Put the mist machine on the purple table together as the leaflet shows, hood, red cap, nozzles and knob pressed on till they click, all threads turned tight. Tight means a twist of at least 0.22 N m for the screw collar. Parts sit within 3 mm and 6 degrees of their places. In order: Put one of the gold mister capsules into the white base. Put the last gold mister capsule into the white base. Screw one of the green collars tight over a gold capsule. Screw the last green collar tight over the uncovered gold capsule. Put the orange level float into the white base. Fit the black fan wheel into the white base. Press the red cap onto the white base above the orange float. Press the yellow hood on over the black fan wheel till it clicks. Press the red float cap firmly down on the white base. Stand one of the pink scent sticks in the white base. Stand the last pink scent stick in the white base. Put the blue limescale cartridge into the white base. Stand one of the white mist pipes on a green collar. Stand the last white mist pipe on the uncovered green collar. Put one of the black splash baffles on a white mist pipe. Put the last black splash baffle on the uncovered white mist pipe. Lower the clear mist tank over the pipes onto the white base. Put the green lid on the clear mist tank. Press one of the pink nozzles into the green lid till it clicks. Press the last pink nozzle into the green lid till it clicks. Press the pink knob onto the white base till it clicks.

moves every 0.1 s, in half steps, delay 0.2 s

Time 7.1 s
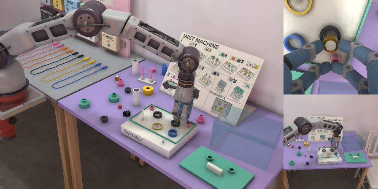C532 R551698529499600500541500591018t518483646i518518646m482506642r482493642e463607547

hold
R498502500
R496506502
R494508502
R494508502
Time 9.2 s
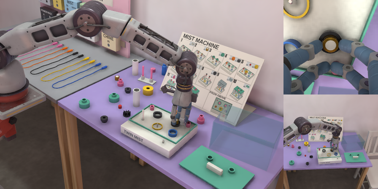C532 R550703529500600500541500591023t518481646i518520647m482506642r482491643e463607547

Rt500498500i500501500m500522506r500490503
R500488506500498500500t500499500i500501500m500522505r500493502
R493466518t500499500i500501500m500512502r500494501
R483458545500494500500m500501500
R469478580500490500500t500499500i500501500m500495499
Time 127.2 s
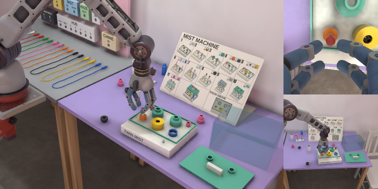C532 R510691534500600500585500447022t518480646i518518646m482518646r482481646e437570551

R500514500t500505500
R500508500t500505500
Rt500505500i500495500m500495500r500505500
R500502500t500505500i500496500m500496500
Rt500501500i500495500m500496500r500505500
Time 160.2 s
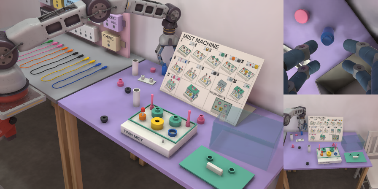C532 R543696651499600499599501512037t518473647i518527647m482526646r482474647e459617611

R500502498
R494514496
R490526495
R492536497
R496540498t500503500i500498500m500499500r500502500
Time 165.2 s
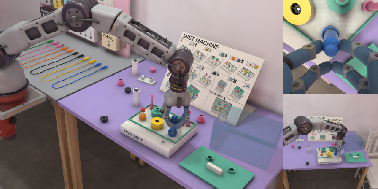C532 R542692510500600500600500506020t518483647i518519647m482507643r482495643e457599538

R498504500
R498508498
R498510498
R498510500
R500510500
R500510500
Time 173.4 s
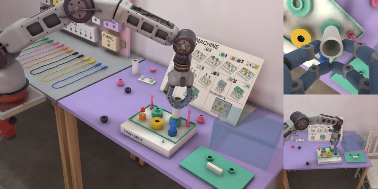C532 R545681527499600500600501505025t518481647i518522647m482506642r482494642e456594547

R500510500
R500512500
R500508500
hold
hold
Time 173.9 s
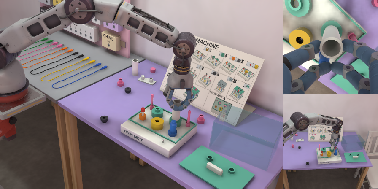C532 R545684527499600500600501505025t518481647i518522647m482506642r482494642e457595547

R500502500t500510497i500485496m500497499r500503499
Rt500503499i500495499m500499500r500501500
Rt500499500i500501500m500501500r500499500
hold
Rt500499500i500501500m500501500r500499500
Rm500501500r500499500
Rt500497500i500503500m500503500r500497500
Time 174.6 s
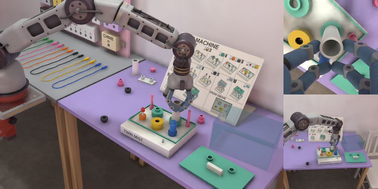C532 R545685527499600500600501505030t518479647i518524647m482508643r482492643e457596547

R500490500t500498500i500502500m500502500r500498500
R500460502t500496499i500505499m500508501r500492501
R495438516t500494500i500507500m500515503r500485503
R482448555i500506500m500516503r500483503
R470478590i500503500m500513503r500487503
R463500611t500499500i500499500
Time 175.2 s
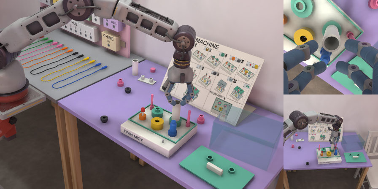C532 R544676529499600500600501505041t518473647i518530647m482518644r482482644e456593548

R461512613i500498500m500504501r500496501
R461516615i500498500
R461516615
R463516615500502500500i500499500
R461516613
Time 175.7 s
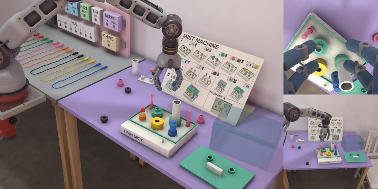C532 R535678557499600499600501505043t518471647i518530647m482528647r482471647e449581561

R461518613
R461518613
R463516615
R461516613502502500500
R461516613
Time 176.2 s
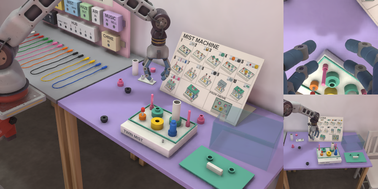C532 R525682586499600499600501504043t518471647i518530647m482529647r482471647e443575575

R461516613
R463516615500500500500
R463518615
R461518615500502500500
R461518613
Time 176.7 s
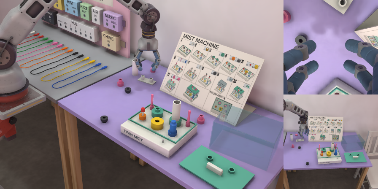C532 R515686615499600499600501503043t518471647i518530647m482529647r482471647e440574589

R461516613
R465516607
R470512590
R478510566
R488506535
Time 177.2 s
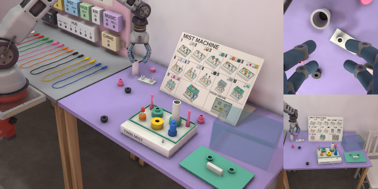C532 R506690643499600499600501502043t518471647i518530647m482529647r482471647e437577603

hold
hold
hold
R498512496500502498500
R494526494
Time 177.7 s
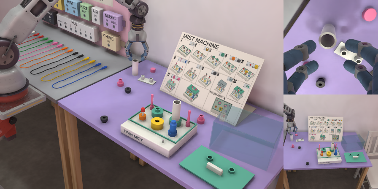C532 R504691649499600499600501502043t518471647i518530647m482529647r482471647e436578608

R492536495
R494536496502500500500t500503500i500498500m500498500r500502500
R498532498t500506500i500494500m500495500r500505500
R500524500t500509500i500491500m500491500r500509500
R500514500t500506500i500489500m500489500r500511500
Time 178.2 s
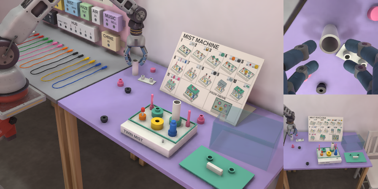C532 R502698648500600500600500501040t518473647i518529647m482528647r482472647e437580609

Rt500506500i500495500m500495500r500505500
Rt500501500i500500499m500495500r500505500
Rt500506498i500493498m500496498r500504498
Rt500510496i500486495m500490496r500511496
Rt500513495i500480493m500486494r500514494
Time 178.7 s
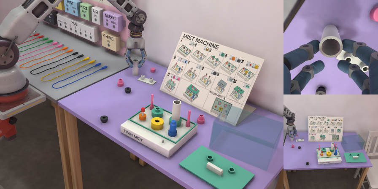C532 R502701648500600500600500501029t518479648i518523647m482518647r482482647e438581609

hold
R502488498t500513495i500480493r500507497
R504464494t500513496m500496499r500504499
R514448475
R532452444
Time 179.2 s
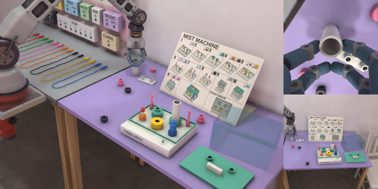C532 R503699648500600500600500501025t518480647i518521646m482507642r482494642e438581609

R549468417
R554478404
R554484404
R554484404
R554486402
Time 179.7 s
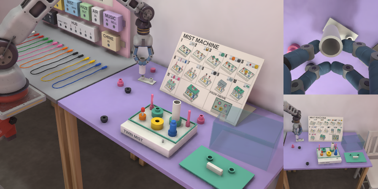C532 R512690631500600500600500501025t518480647i518521646m482506642r482494642e439577600

R556486402
R552486402
R550486403
R547484399
R543486397
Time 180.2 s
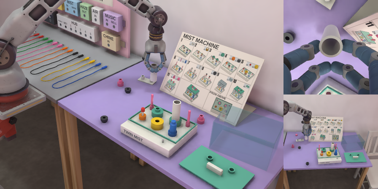C532 R526686606500600500600500501025t518480647i518521646m482506642r482494642e445579587

R537486395
R531486396
R521484392
R509484391
R495484390
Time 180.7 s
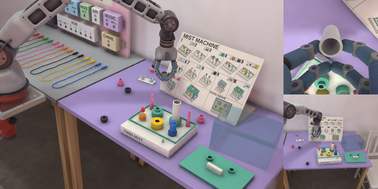C532 R536682580500600500600500501025t518480647i518521646m482506642r482494642e449581574

R481486393
R469486394
R463488396
R466496412
R476510439
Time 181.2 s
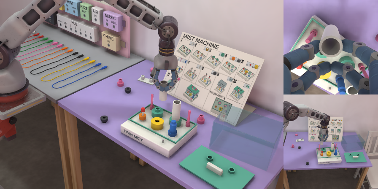C532 R532679552500600500600500501025t518480647i518521646m482506642r482494642e447578561

R486516467
R495510486
hold
hold
hold
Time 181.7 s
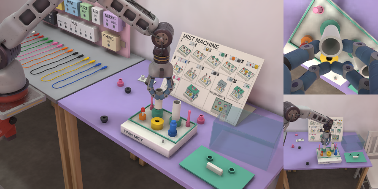C532 R528680541500600500600500501025t518480647i518521646m482506642r482494642e444576554

R500500500
R500504498502498502500
R500508496502498504500
R500510496
R500510498500500502500
R500512500
R500512500
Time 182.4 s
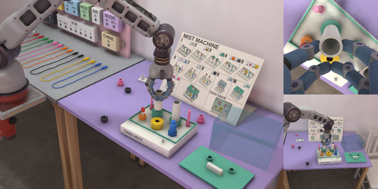C532 R528682540499600501600501502025t518480647i518521646m482506642r482494642e445577554

R500510500
R500508500
R500506500
hold
hold
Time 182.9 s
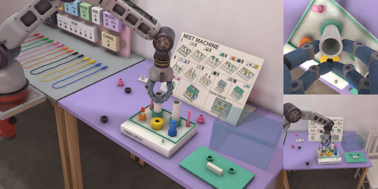C532 R528684540498600501600502502025t518480647i518521646m482506642r482494642e446579554

hold
R500502500t500507497i500490497m500498499r500502499
Rt500501500i500499500m500499500r500501500
Rt500499500i500501500m500501500r500499500
hold
Rt500499500i500501500m500501500r500499500
Ri500501500m500502500r500498500
Rt500495500i500505500m500506501r500494501
R500494500t500499499i500501499
R500468500t500497500i500504500m500510502r500490502
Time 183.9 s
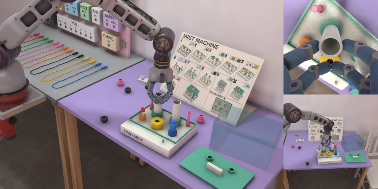C532 R528685540498600501600502502030t518478647i518524647m482508643r482492643e446579554

R492444501t500495499i500506500m500513502r500486502
R466440502m500514502r500486502
R436462502t500497500i500503500r500489502
R414498504500498500500m500506501
R406532504i500499500m500503501
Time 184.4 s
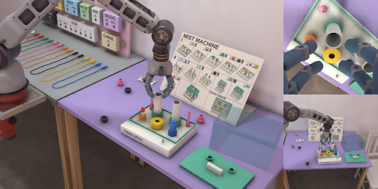C532 R525676540498600501600502502043t518471646i518530647m482523645r482477645e442574554

R404548504500498500500i500498500m500502501
R404548502500498500500r500499500
R402548502500496500500i500499500
R402548504
R404548504500498500500
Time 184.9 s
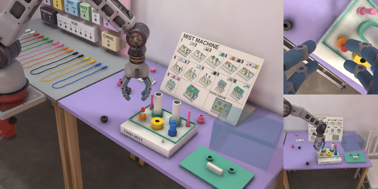C532 R502683541499600501600501503043t518471647i518530647m482529647r482471647e429563555

R408550504500498500500
R416562504
R432570502498498500500
R458570503
R480554501
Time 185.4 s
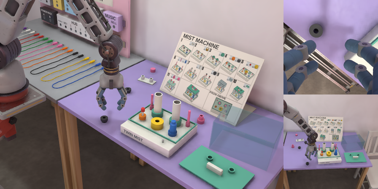C532 R479696542500600501600500506042t518471647i518529647m482529647r482471647e422559554

R494532500
hold
hold
hold
R498516500
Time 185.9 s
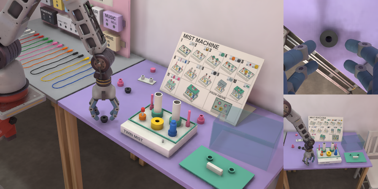C532 R473707542500600500600501506043t518471647i518529647m482529647r482471647e428563553

R496532500502500500500t500502500i500498500m500498500r500502500
R496540500t500506500i500495500m500495500r500505500
R498532500t500509500i500492500m500491500r500508500
R500518502t500511500i500489500m500489500r500511500
R500506500t500506500i500495500m500495500r500505500
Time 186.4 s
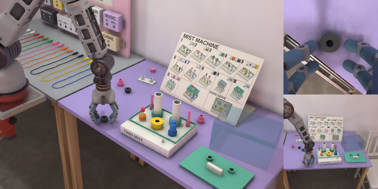C532 R472713542499600501600501506036t518475647i518527647m482526647r482473647e431565552

R500500500t500500499i500501500m500495500r500505500
Rt500504498i500494498m500497499r500503499
Rt500509497i500487496m500491497r500509497
Rt500513496i500481494m500486494r500514494
Rt500513495i500481493m500486494r500513494
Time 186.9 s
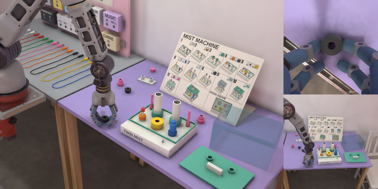C532 R472715542500600501600500506028t518480647i518523647m482517646r482483646e433567551

R504488498t500513495i500480493m500491496r500509496
R512464493r500504499
R533448482t500513496m500497499
R560446466
R583450454
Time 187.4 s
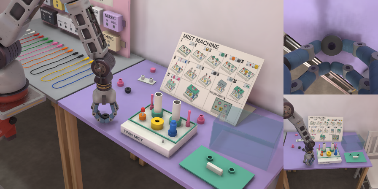C532 R474710541500600500600500506025t518481646i518522647m482506642r482493642e431565552

R591450452
R591450454
R593448458
R596448464
R598448471
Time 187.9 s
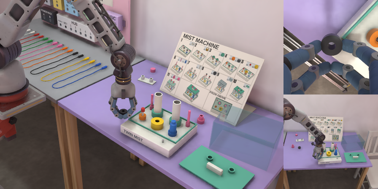C532 R495697531499600501600501506025t518481647i518522647m482506642r482493642e431566549

R599448481
R602448489
R602450495
R602452501498502498500
R603452507
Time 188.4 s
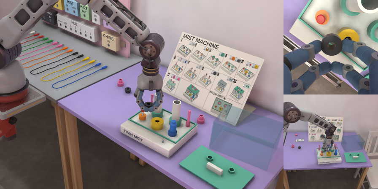C532 R520683525499600501600501506025t518481647i518522647m482506642r482493642e440574547

R603454509
R585474506
R557508506
R528526502
hold
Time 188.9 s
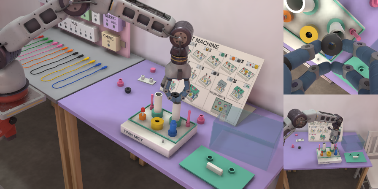C532 R542673527500600500600500505025t518481647i518522647m482506642r482493642e453589547

R502504500
hold
hold
R498502498502500500500
R496506498
R496508498502500502500
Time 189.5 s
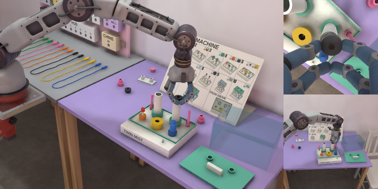C532 R546677527500600500600500505025t518481647i518522647m482506642r482493642e456593547

R498508500
R500508498
R498510500
R500512500
R500498500
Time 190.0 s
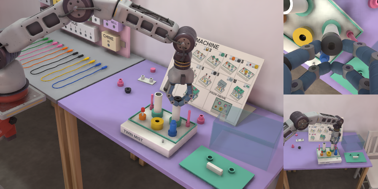C532 R545678527499600501600501505025t518481647i518522646m482506642r482493642e456594547

Ri500482495
hold
hold
hold
hold
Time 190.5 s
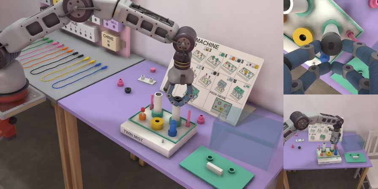C532 R545678527499600501600501505025t518481647i518522647m482506642r482493642e456594546

R500498500
R500496500
R500494502
R500494502
hold
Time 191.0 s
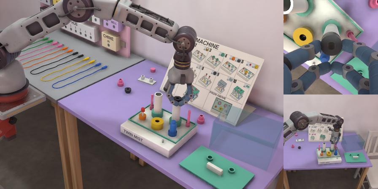C532 R545678527499600501600501505025t518481647i518522647m482506642r482493642e456594547

hold
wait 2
R500504498
R500506498
R500508498
R500508500
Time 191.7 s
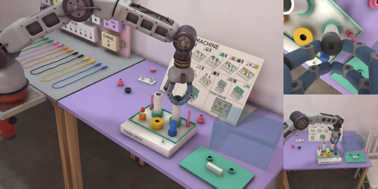C532 R545678527499600501600501505025t518481647i518522647m482506642r482493642e456593547

R500510500
R500510500
R500508500
R500506500
hold
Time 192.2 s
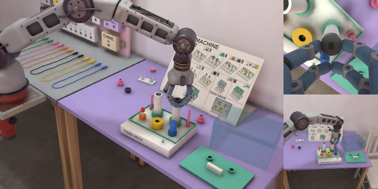C532 R545680527499600501600501505025t518481647i518522647m482506642r482493642e456594546

hold
Rt500510496i499486495m500497499r500502499
R500502500t500503499i500495499m500499500r500501500
Rt500499500i500501500m500501500r500499500
hold
Rt500499500i500501500m500501500r500499500
Rt500499500m500501500r500499500
Rt500497500i500503500m500503500r500497500
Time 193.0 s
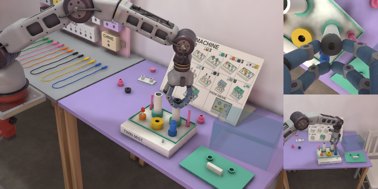C532 R545680527499600501600501505028t518479647i518524647m482507643r482492642e456594546

R500492500t500499500i500501500m500502500r500498500
R498464502t500496500i500504500m500507501r500493501
R491440513t500494500i500506500m500514503r500486503
R473446542t500494499i500506499m500516503r500484503
R455476573m500514503r500487503
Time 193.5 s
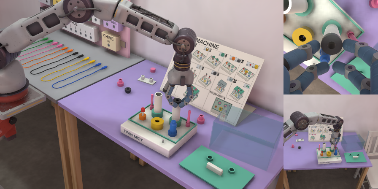C532 R545678527499600501600501505033t518477647i518526647m482511643r482489643e456593547

R442506590i500501500r500492502
R440528594i500499500
R438536594i500498500m500502500r500498500
R438538594498500500500
R438536594m500501500r500499500
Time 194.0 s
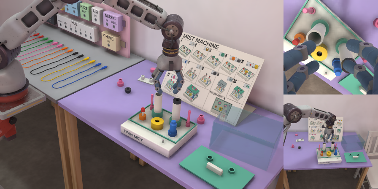C532 R534674544499600501600500505044t518471646i518531647m482528646r482472647e446579556

R440538596
R440538594
R440538594
R440536594
R440536594500500500500
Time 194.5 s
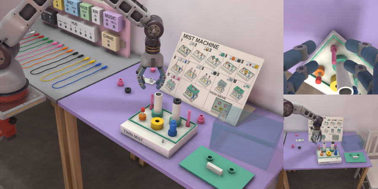C532 R518683568500600500600500505043t518471646i518530646m482529646r482471647e439570567

R438538592
R440542592
R446552586500500500500
R453560573
R469566548
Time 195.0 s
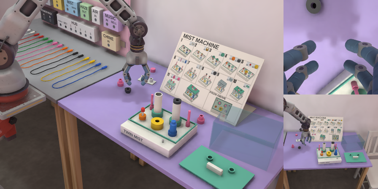C532 R503693592500600499600500505043t518471646i518530646m482529646r482471647e434567579

R485558523
R496536506
R498512502
hold
R500500500
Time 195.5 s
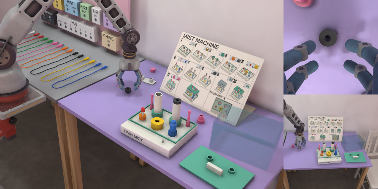C532 R496707602500600499600500505043t518471646i518530646m482529646r482471647e438572587

hold
R498510498
R494526498
R494536500t500503500i500496500m500497500r500504500
R496536500t500507500i500493500m500493500r500507500
R498524500t500510500i500490500m500490500r500510500
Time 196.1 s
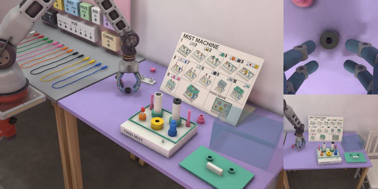C532 R495711602500600499600500505043t518471646i518530646m482529646r482471647e439573587

Rt500510500i500489500m500490500r500507500
R500502500t500503500i500495499m500495499r500506499
Rt500505498i500489496m500492497r500509497
Rt500510495i500483493m500488494r500514494
Ri500484494
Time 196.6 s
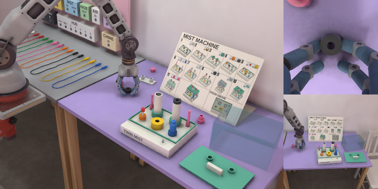C532 R495715602500600499600500505027t518479647i518522647m482518646r482482646e442575588

Rt500513496i500483495m500491497r500510497
R502496498r500505499
R507480486m500497500r500503500
R516462469502500500500
R529448446t500508497i500487496m500502501r500498501
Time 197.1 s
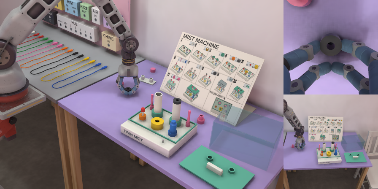C532 R495714602500600499600500505025t518480646i518521647m482507642r482494642e442576588

R539444429t500505498i500492497m500506502r500494502
R543440421500502500500
R543440419
R543440419i500492498
R543442419498502500500
